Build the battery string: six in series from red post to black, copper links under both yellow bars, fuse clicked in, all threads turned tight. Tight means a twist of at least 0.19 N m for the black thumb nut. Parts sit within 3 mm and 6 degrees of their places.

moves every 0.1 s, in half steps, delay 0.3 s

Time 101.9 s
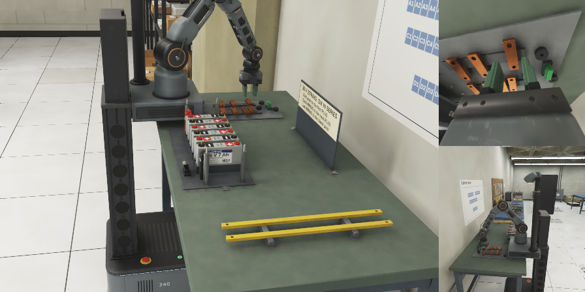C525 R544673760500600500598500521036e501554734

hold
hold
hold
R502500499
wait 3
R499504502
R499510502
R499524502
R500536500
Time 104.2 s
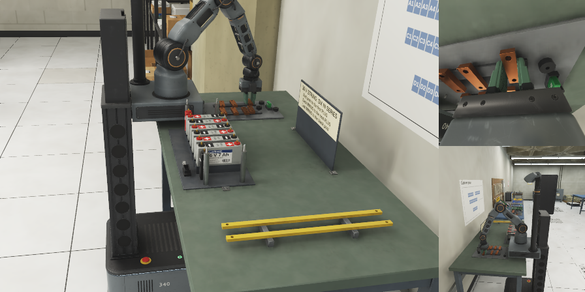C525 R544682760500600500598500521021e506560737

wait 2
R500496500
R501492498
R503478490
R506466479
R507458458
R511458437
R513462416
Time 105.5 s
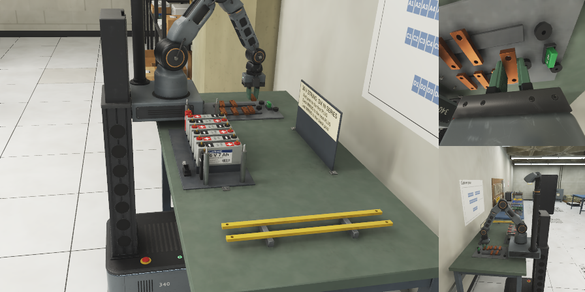C525 R547671745500600500598500521021e501552724

R491478398
R485478398
R477478396
R472478399
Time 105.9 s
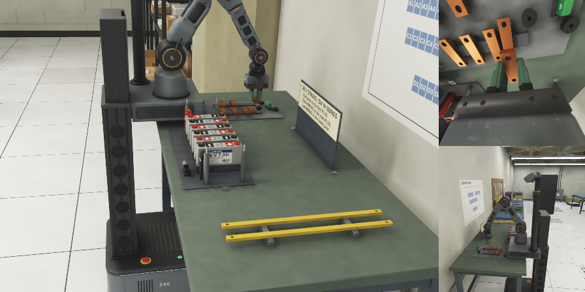C525 R548666723500600501598500521021e497548714

R466478399
R461478402
R456478407
R449478409
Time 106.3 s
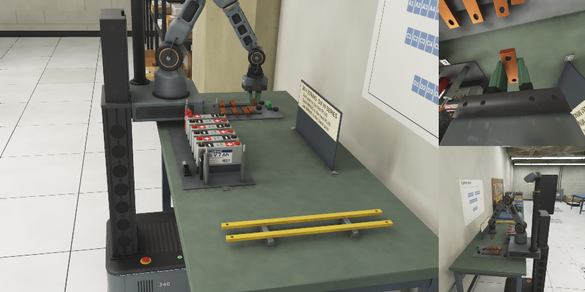C525 R543662701500600501598500521021e490544705

R444478412
R440478417
R435480420
R431484427
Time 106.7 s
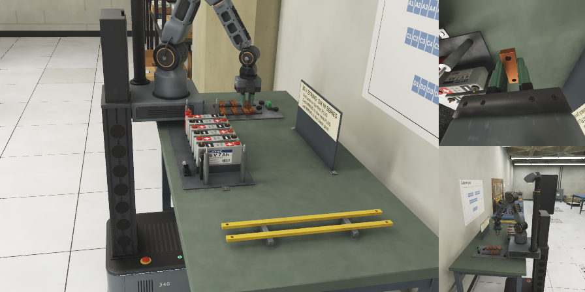C525 R534657681500600501598500521021e481541699

R433492434
R444498449
R458504463
R476506481
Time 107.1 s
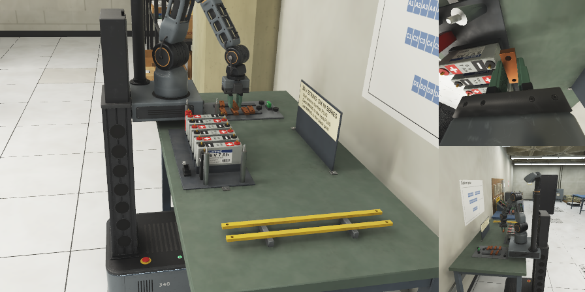C525 R520653665500600501598499521021e474540697

R488506490
hold
hold
hold
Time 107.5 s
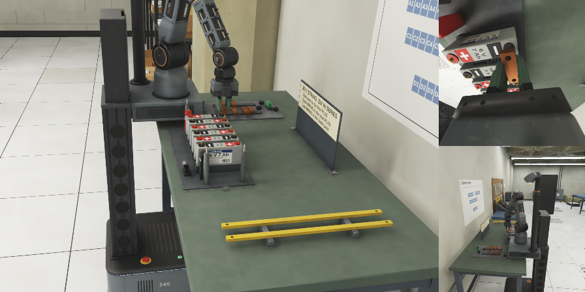C525 R513654658500600500598500521021e472540696

R501500498500502500500
R503502497
R504510495501502498500
R503514497501502498500
R501516498
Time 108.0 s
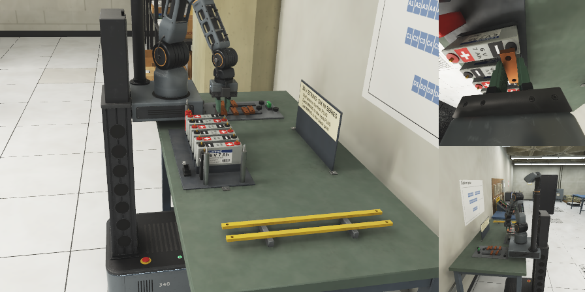C525 R513655658500600500598500520021e473540695

R500516500
R500516500
R500512500
R500506500
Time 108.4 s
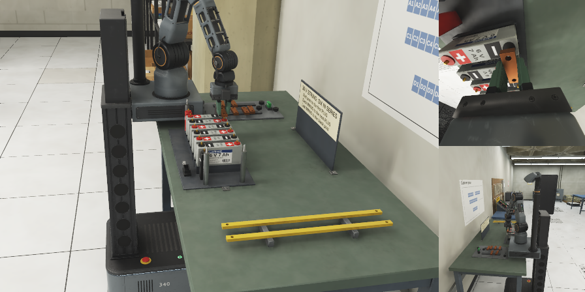C525 R513658657501600500598499519021e475541693

R500502500
hold
hold
hold
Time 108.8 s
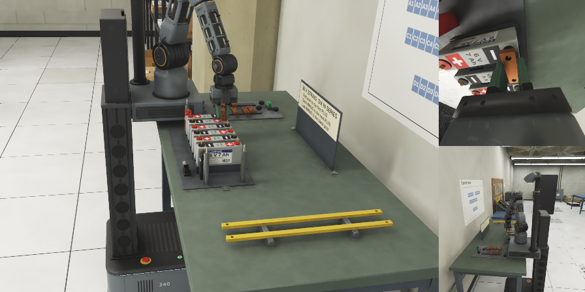C525 R513660657501600500598499519021e476541691

R500502500500500500510
R500502500500500500509
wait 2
R500496500
R500492500
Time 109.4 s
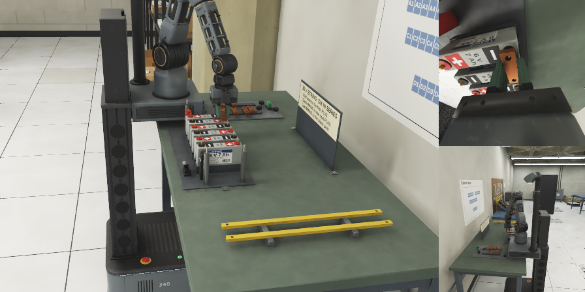C525 R513660657501600500598499519031e477542691

R502482501500500500506
R503468503
R513456514
R523452529
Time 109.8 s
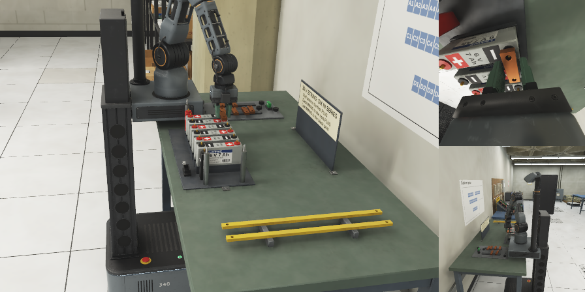C525 R513658657501600500598499519030e475541693

R536464550
R550482568
R554500582
R553514592502498501500
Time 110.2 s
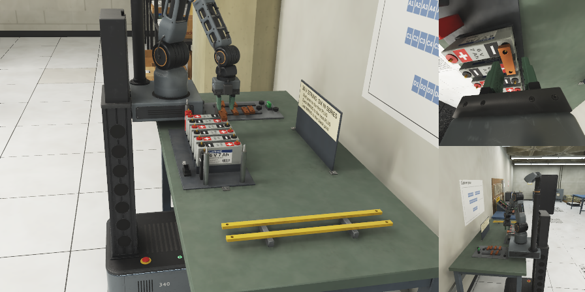C525 R517650661501600500598499519036e471539700

R547524598
R542528601
R535530603
R527530605
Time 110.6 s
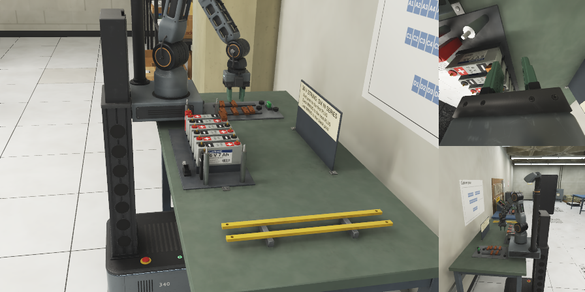C525 R527650679500600500598500520036e474539703

R520530607500498500500
R514528608
R505530607
R498530610
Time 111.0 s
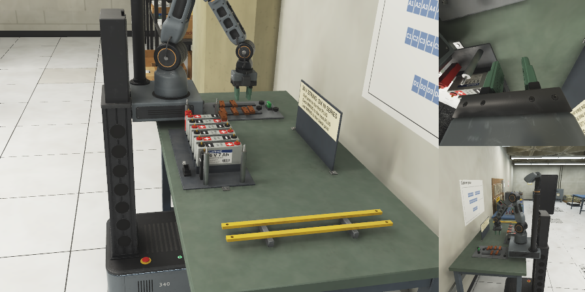C525 R534656701500600500598500520036e481541708

R491530607
R484530608502498499500
R477530604
R473532596
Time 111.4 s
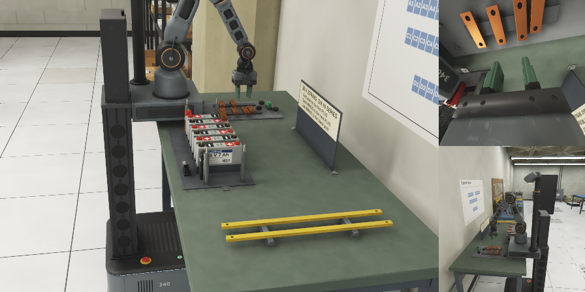C525 R534663727500600499598500521036e487543716

R475532582
R478530562
R485522539
R491514518
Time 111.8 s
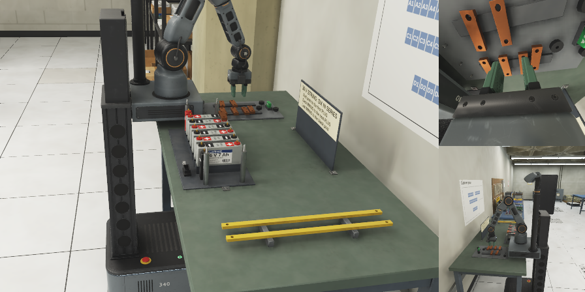C525 R529669745500600500598500522036e490546726

R498506506
R499502502
hold
hold
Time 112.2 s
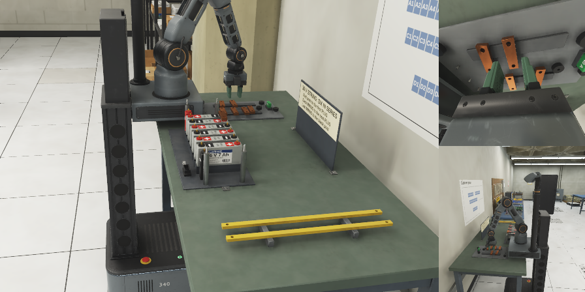C525 R526673752500600500598500522036e492548730

hold
R499504502
R499510502499498502500
R499524502
R499536502
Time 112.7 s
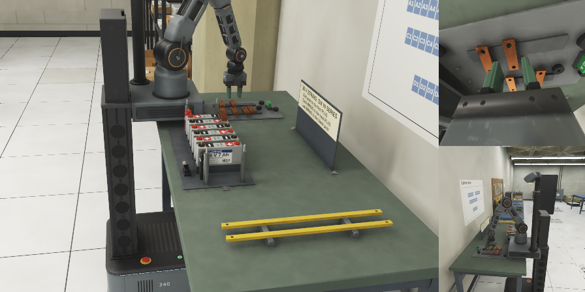C525 R526673753500600500598500522036e492548731

R499538502
R500532500500500500496
R501518498
R500508500
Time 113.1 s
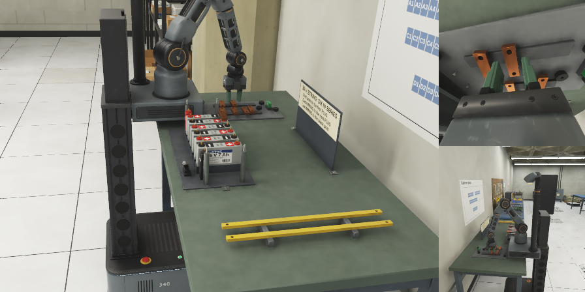C525 R525680753499600500597501523036e497552734

hold
R500500500
hold
R501500498500500500468
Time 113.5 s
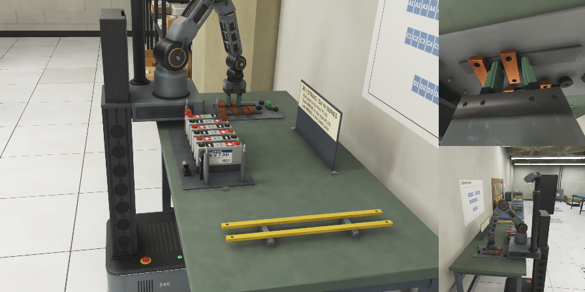C525 R525682753499600500597501523032e499554735

R500500500
hold
hold
hold
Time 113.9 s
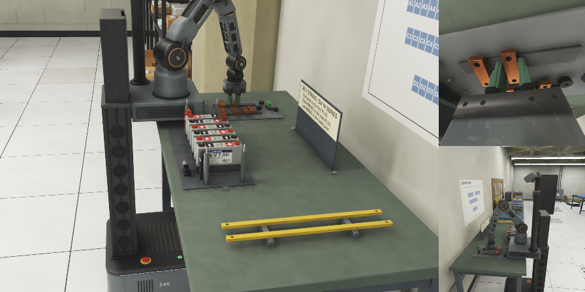C525 R526682753499600500597500523022e499554735

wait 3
R500496500
R501492498500502500500
R505478491500508500500
R508466479500514500500
R515456461500528500500
R521454439500542500500
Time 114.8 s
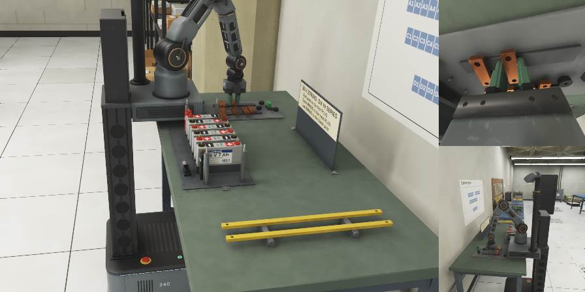C525 R526681753499600500598501522021e498552734

R526460420500554500500
R526466408498562499500
R521470402498568499500
R515472400498568499500
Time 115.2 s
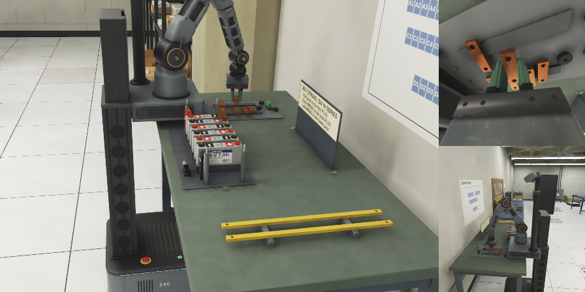C525 R529672743500600501600501498021e493547724

R510472399498568499500
R503472399498568501500
R495474399499568502500
R489474397500568500500
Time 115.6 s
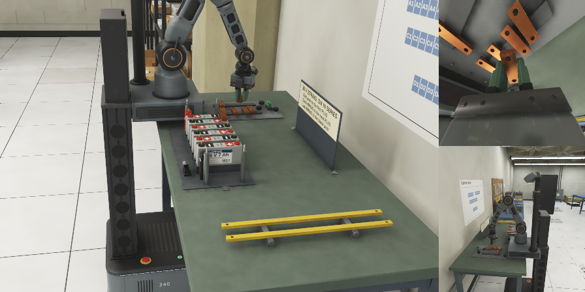C525 R534666723500600501587500451021e489544713

R483472398498570499500
R478472400498568501500
R471472403498568501500
R465474403498568499500
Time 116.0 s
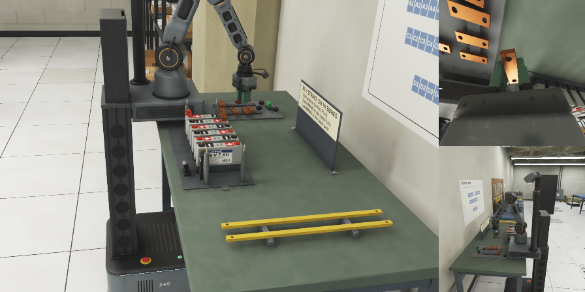C525 R533660701500600501553501415021e483541705

R457476407498570499500
R453478410499570502500
R446484412499570502500
R441490413498572501500
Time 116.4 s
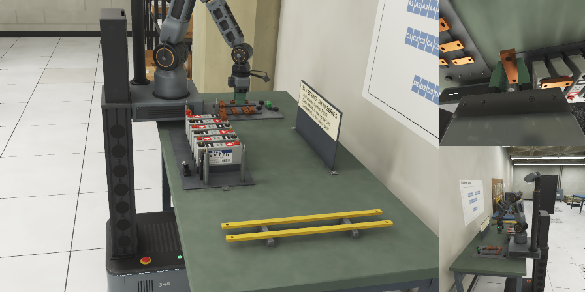C525 R527654680500600501506501400021e475540701

R434496417498572501500
R428498422500572500500
R422500428500572500500
R419502434499574502500
